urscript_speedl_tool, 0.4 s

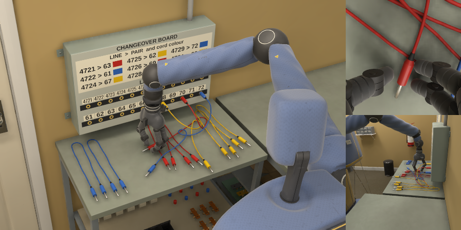R -48 1289 1522, -2 100 0, 78 1 -63, 25, tips 0 -25 177, 15 24 177, -15 22 178. Base. Camera 1312, 2 60 80, 100 -3 0

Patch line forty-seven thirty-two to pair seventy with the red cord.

speedl(in_tool([0.005, 0.005, -0.031, 0.02, 0.03, 0.64]), a=5)
rq_move(215)
set_thumb([0.000, 0.005, 0.000])
set_index([0.000, -0.004, 0.002])
set_middle([0.000, -0.006, 0.000])
set_base([0.000, 0.000, 0.000])
